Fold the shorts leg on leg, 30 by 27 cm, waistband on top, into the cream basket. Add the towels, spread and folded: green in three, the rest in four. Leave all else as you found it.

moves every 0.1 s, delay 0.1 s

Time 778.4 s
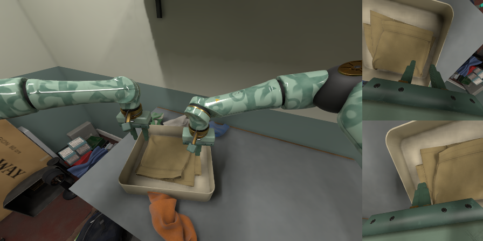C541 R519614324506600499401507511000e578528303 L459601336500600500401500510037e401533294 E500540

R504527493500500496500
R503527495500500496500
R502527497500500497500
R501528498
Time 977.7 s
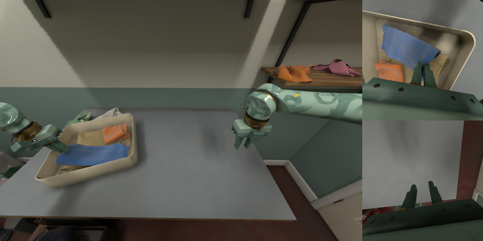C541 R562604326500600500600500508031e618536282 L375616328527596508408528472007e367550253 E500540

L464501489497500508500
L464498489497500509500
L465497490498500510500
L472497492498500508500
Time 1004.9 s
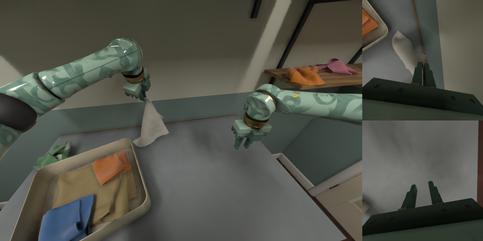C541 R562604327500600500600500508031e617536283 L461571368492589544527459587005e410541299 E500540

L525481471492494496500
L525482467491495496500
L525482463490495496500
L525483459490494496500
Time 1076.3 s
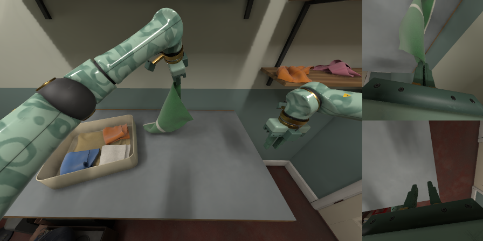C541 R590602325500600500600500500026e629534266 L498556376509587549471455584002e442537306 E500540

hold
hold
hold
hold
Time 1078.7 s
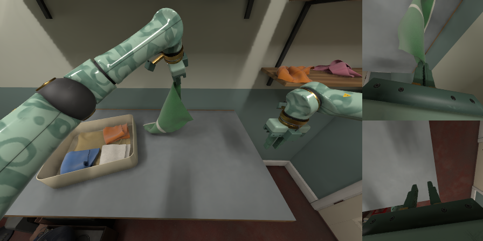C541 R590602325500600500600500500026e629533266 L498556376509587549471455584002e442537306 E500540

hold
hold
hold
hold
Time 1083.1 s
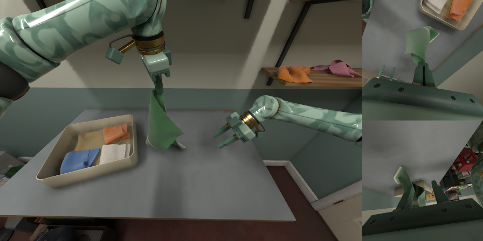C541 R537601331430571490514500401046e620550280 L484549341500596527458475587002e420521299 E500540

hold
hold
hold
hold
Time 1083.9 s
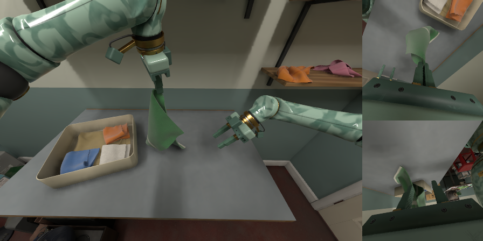C541 R537601331430571490514500401046e620550280 L484549341500596527458475587002e420521299 E500540

R499499500
R493496501500501500500
R486492504500502500500
R478489506501502500500
R473488507501502500500
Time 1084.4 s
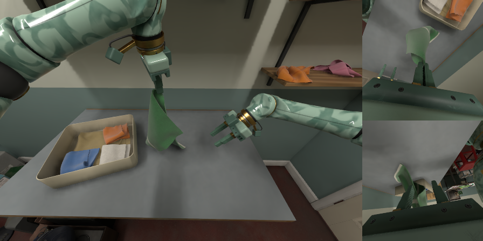C541 R533599332430571492512500401046e618549282 L484549341500596527458475587002e420521299 E500540

R471490507500503500500
R471492507500503500500
R471494506500503500500
R470496506501503500500
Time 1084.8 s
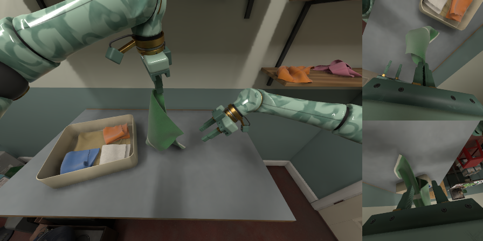C541 R521595336430571494508500400046e612548288 L484549341500596527458475587002e420521299 E500540

R470499505501503500500
R470502504
R470505503500502500500
R471506503500502500500
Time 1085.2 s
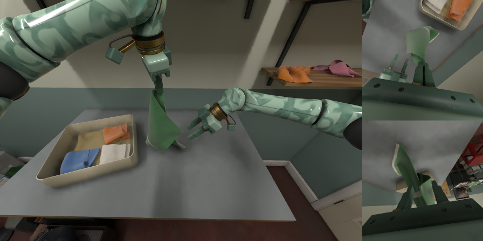C541 R509595338430571497505500400046e603548294 L484549341500596527458475587002e420521299 E500540

R478505501
R486504500501501500500
R493502500
hold
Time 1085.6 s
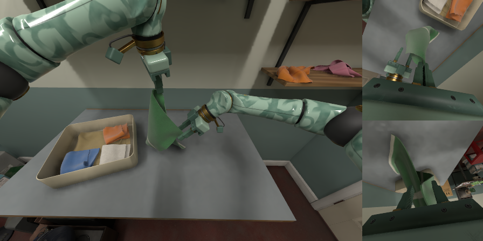C541 R499597339430571498503501400046e596549298 L484549341500596527458475587002e421521299 E500540

hold
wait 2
R500499499500500500460
R500500499500500500460
R500500499500500500463
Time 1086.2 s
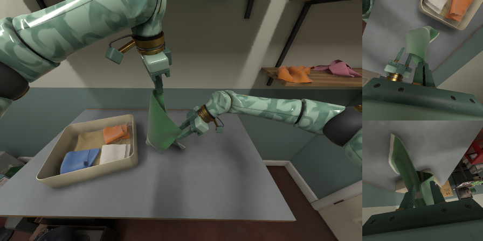C541 R499597339430571499503501400022e596549299 L484549341500596527458475587002e420521299 E500540

hold
hold
R500499500
hold
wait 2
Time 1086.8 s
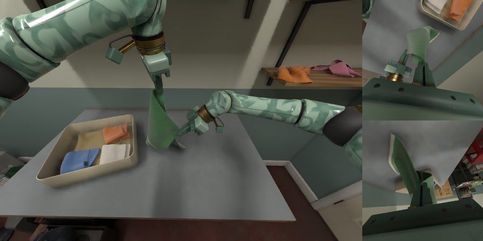C541 R499597339430571499503501400003e596549299 L484549341500596527458475587002e420521299 E500540

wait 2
R500499499 L500499499500499500500
R502497499501500499500 L500499499500496499500
R505494500503501497500 L499498499501493497500
R507492500504501496500 L498497499502489496500
R508490500505500495500 L498497499502485495500e496498498
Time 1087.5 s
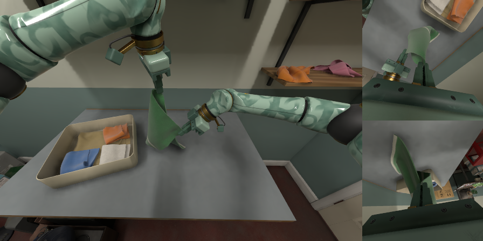C541 R500596339432573501502503400003e597547298 L484549341501596529451475584002e420520299 E500540

R509488500506500494500 L498497499502484495500
R509487501506501494500 L497496499502485495500
R509486501506501495500 L497495499502485494500
R509486501506500495500 L497496499501484494500
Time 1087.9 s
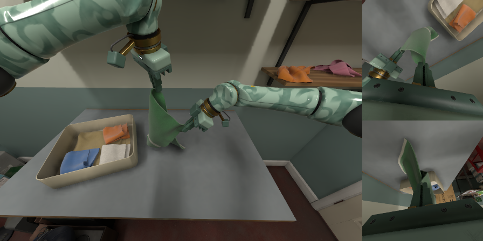C541 R504591339438578508501512401003e599540297 L482547341501595532431477569002e418518298 E500540

R509486501506500494500 L497496499501484495500
R508486500506501494500 L498495499502484495500
R508485500506501494500 L497495499502484495500
R508484501506501494500e501479495 L497494499502485494500
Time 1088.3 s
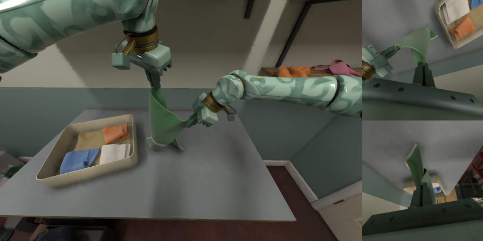C541 R508585340444582516502520402003e600533295 L481546341501594535415482550002e416515296 E500540

R508484502506501495500 L497495499502485494500
R508484501506501495500 L497495500503485494500
R508483501507502494500 L497494500504485494500
R508481501507502494500 L497494499504486493500
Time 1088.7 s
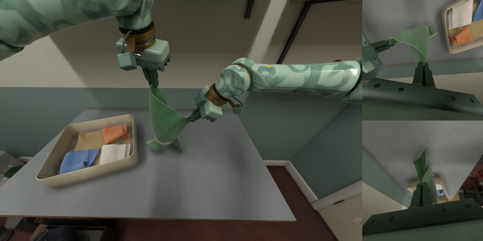C541 R511579340450584523502528404003e601526293 L480544341501592538406488531002e414512294 E500540

R508481501507502494500 L496493500504486492500e492498496
R508480502507503494500 L496493501504486492500e492499496
R508480502506503494500 L496493501505486492500e493497495
R508480501506503494500 L496493500505486492500e494496495
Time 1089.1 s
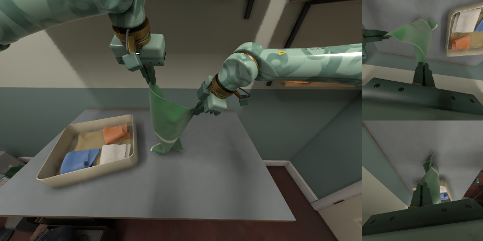C541 R515570341460585535502538408003e601518290 L478541342502589545400499507002e412511292 E500540

R508478501507503494500 L496492501505486492500
R508478501507503494500 L496492501504486492500
R507478502507502494500 L496492501504486493500
R507478502507502494500 L496491502505486493500
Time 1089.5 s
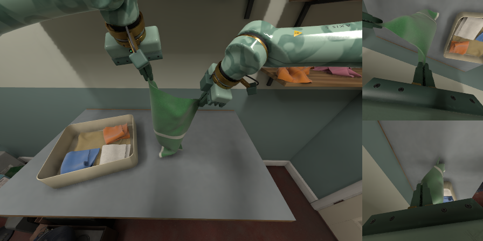C541 R518561342469584544502547412003e600511287 L477538342502585552402511486002e409509290 E500540

R507477502507503494500 L497491502505486492500
R506477501507503494500 L497491502505486492500
R505477502507503495500 L498490502505487491500
R505478503508503496500 L499490503506489490500
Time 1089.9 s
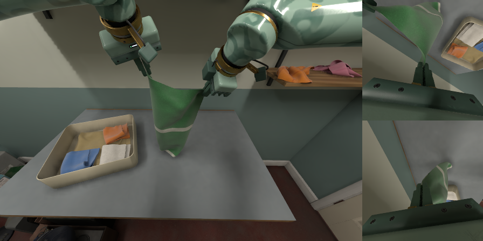C541 R521551343478582554503555417003e599504284 L475535344501581559409524468002e408506287 E500540

R505477504509504496500 L499490504507490490500
R504476505509504496500 L499490505507490489500
R503476505509503496500 L498489505507490489500
R503476506509503497500e494487491 L498488506508489489500
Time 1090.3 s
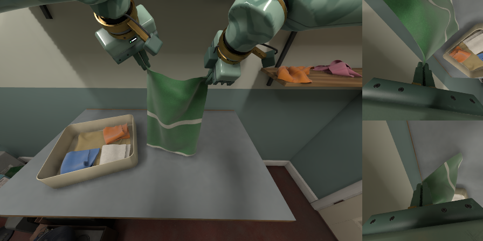C541 R523541345486575564502565424003e597498280 L475530346503574567420542457002e406505285 E500540

R503476507509503497500e493487491 L499487507508489489500
R503475507509503497500e493488492 L498487507508490489500
R503474508509503497500 L498487507507490489500
R502475508509504497500 L498487508507490489500
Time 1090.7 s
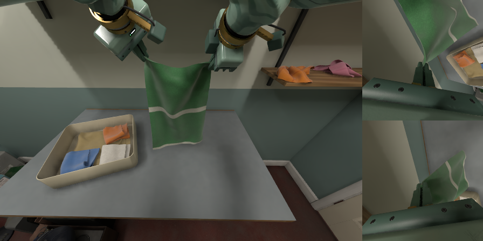C541 R524531349492567574502574433003e594492276 L474525349503565576436559452002e405504284 E500540

R502475508509504496500 L498486509508490489500
R502476508509503497500 L497486508508490490500
R501480507507502498500 L498489506506492492500
R500486504505502498500 L499493504504495495500
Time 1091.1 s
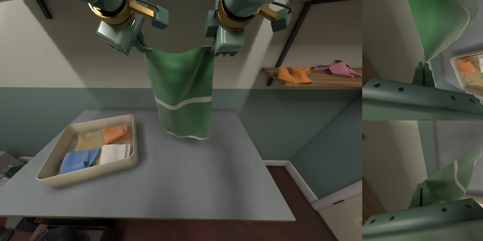C541 R525522352498558581503581442003e590488274 L473520352501557582451572451002e405503283 E500540

R500493502503501499500 L500496502502498497500
hold
hold
hold
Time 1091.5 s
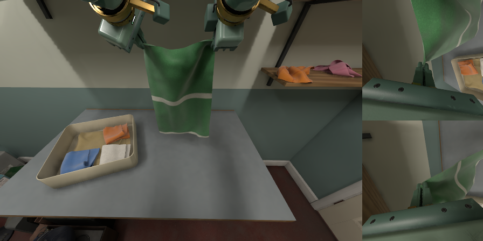C541 R525518354501555584503584445003e589487274 L473518354501554584458576451002e405503283 E500540

hold
hold
hold
hold
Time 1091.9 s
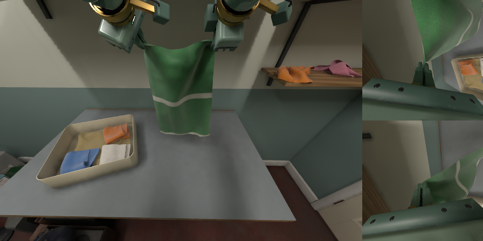C541 R525518354501555584503584445003e589487274 L473518354501554584457576451002e405503283 E500540

hold
R500499499
hold
hold
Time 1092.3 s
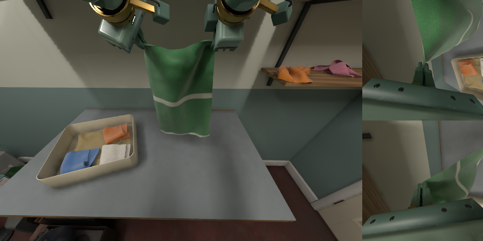C541 R525518353501555584503584445003e589487274 L473518354501554584457576451002e405503283 E500540

hold
hold
hold
hold
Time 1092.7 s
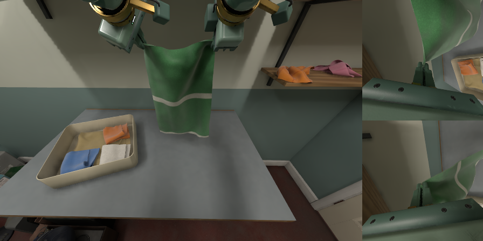C541 R525518353501555584503584445003e589487274 L473518354501554584457576451002e405503283 E500540

hold
hold
hold
hold
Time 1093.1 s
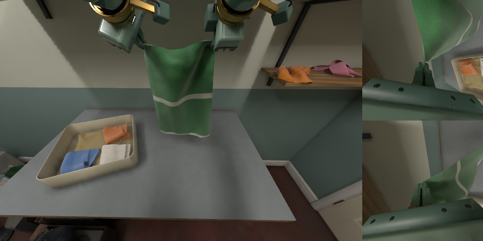C541 R525518353501555584503584445003e589487274 L473518354501554584457576451002e405503283 E500540

hold
hold
hold
hold
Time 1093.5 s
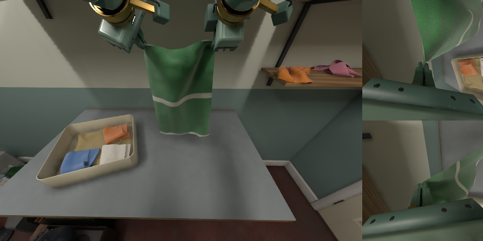C541 R525518353501555584503584445003e589487274 L473518354501554584457576451002e405503283 E500540

hold
hold
hold
hold
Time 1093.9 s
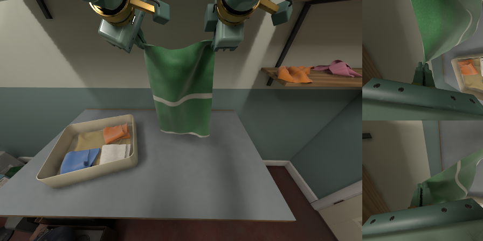C541 R525518353501555584503584445003e589487274 L473518354501554584457576451002e405503283 E500540

hold
hold
hold
hold
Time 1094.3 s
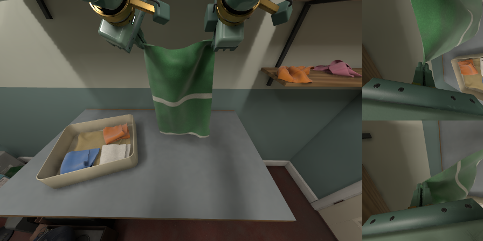C541 R525518353501555584503584445003e589487274 L473518354501554584457576451002e405503283 E500540

hold
hold
hold
hold
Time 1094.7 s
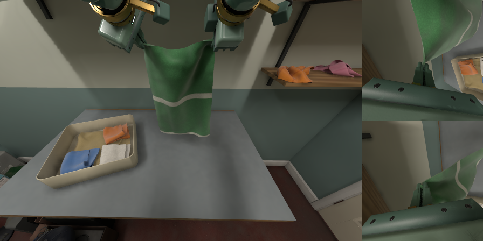C541 R525518353501555584503584445003e589487274 L473518354501554584457576451002e405503283 E500540

hold
R500502508501500500500 L499502508
R501506518 L498504517501500501500
R501510527502500500500 L498508527
R501513533e493511515 L498510533502500501500
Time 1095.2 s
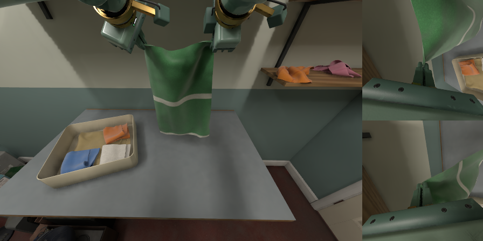C541 R525519356501554584503584446003e588489276 L473519356501554584457576451002e406504285 E500540

R501514534503499500500e492512516 L498511535502501501500
R501515533503499500500 L498512534503501501500
R502516532503500500500 L498513532503501501500
R502517532503500500500 L499515532502501501500
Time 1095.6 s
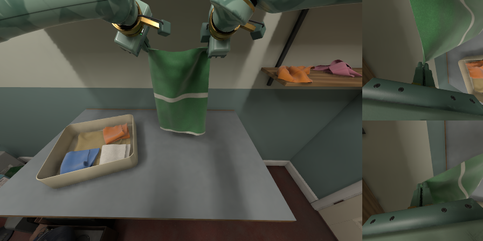C541 R526525370500553585503585447003e584494283 L472523370500553585455576453002e409511291 E500540

R501518532 L498515532502501502500
R501519532 L498516532502501502500
R502520533502500500500 L498518533502501502500
R502522534 L498519534501502502500
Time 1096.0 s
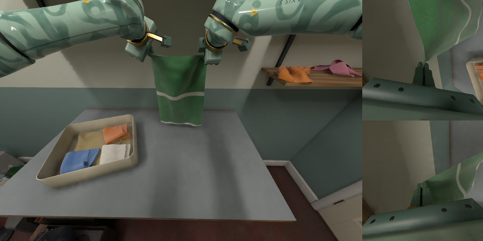C541 R526534386501551586503586449003e580502291 L471531386500551586452575455002e414517296 E500540

R501524532e486522515 L499521532501502502500
R501525528e487522513 L499522528501502502500
R501525518500499500500e492520511 L499522518501501502500
R501526507499499500500e497515508 L499524507499502502500
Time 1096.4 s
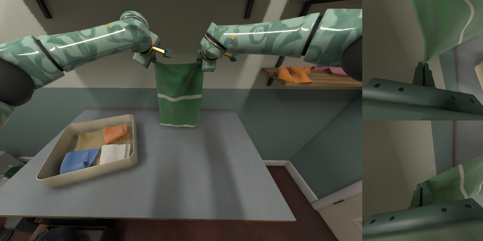C541 R527545400501550586503586450003e574512298 L470540400500551586448574456002e421525301 E500540

R501526492497500500500e505507502 L500525490497502503500
R500527478495500500500e510500499 L500526476495502504500
R500526472494500500500 L500527470493503504500
R500525471493500500500 L500527469493503503500
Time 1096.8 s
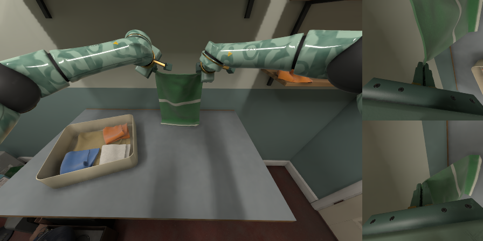C541 R527557398500554584504584446003e576516299 L470552398500554584444570455002e418529301 E500540

R500527472493500500500 L500527469493503503500
R500526473493500500500 L500526470493503504500e487500495
R500525472493500500500 L500526470493503504500
R501524471493501500500 L500525469493503504500
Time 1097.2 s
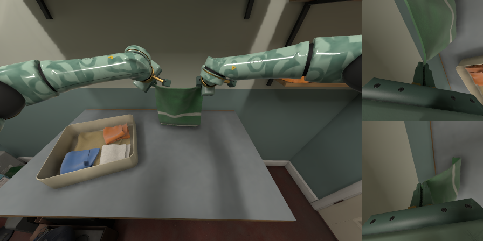C541 R527569386500562579504579438003e581516298 L470564385501562579439562452002e411530298 E500540

R500525471493500500500e511508500 L500526469492503504500
R500525472492500500500 L500526470492503504500
R500525472493500500500 L500526470493503504500
R500525472493500500500 L499526469493503504500
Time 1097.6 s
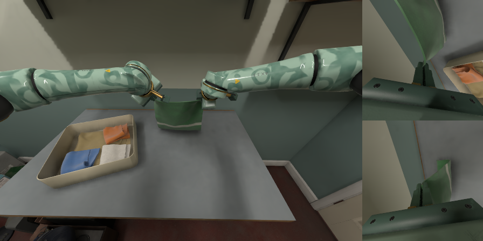C541 R527578376500568573503573432003e585519298 L470574374501569573434555449002e407532297 E500540

R500525472493500500500 L499525470493503503500
R500525472493500500500 L500526470493503503500
R500526472494500500500e508515502 L500526471494502502500
R500526473494500500500e508517502 L500526471494502502500
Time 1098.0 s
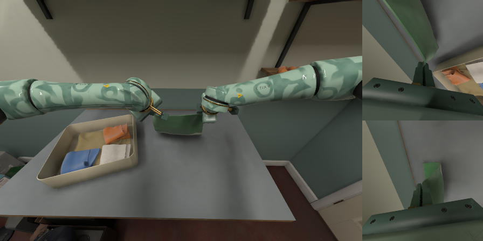C541 R527591362500576565503565424003e588522298 L470587359500576565428545447002e403535296 E500540

R500526473494500500500e504513502 L500526471494502502500
R499525472493500500500 L500526471494502502500
R499526471493500500500e505516502 L500526471494502502500
R500526472494500500500e505521502 L500527471493502501500e498506500
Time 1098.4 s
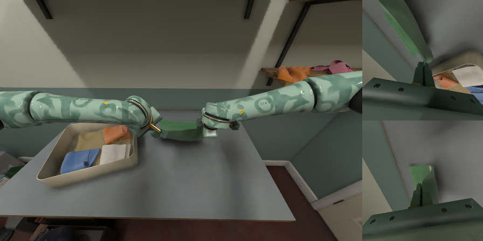C541 R527602350500581559503559419003e590528299 L470599347500581558426539446002e401538295 E500540

R500525473494500500500 L500526471493502501500
R500525473494500500500 L500525471494502502500
R500526472493500500500 L499527471493501501500
R500526473492500500500e503522501 L500527471492500501500
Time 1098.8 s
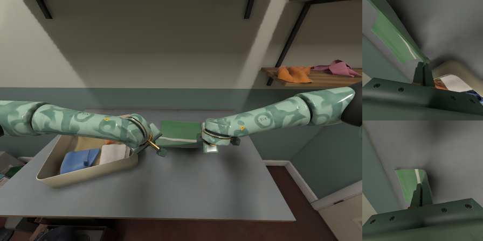C541 R527613338500586551503551414003e592535300 L470610334500586551423533445002e401542295 E500540

R500525473491500500500e504524500 L500527471492500501500
R500525473491500500500e502520500 L500527472492500500500
R500524473492500500500e498514501 L500527471491500500500
R499524472492500500500e498514501 L499526470491500500500
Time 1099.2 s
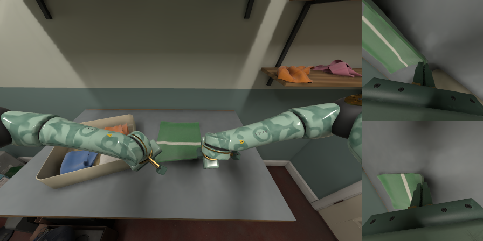C541 R527624326500591541503541409003e593544300 L470622322500591540423526442002e401547295 E500540

R500522470491500500500e501518499 L500524469492500500500
R500520469491500500500e504524496 L500523468492500500500
R500517467492500500500 L500521466491500501500
R500515466492500500500 L500517466492500501500
